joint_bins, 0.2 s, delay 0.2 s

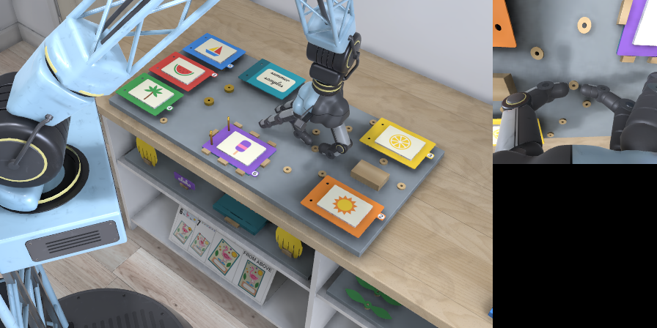R joints 13 44 29 116 -35 30 -82, 622 121 27, -3 5 -100, -54 84 6, 19, tips 0 -23 158, 30 125 157, 0 20 160, -30 125 156. Torso joints 510. Camera 183 -741 973, 21 66 -72, 95 -31 0

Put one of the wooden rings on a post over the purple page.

128 128 128 128 128 128 128 8 128 129 128 128 128 128 128 125 128 128 128 128 128
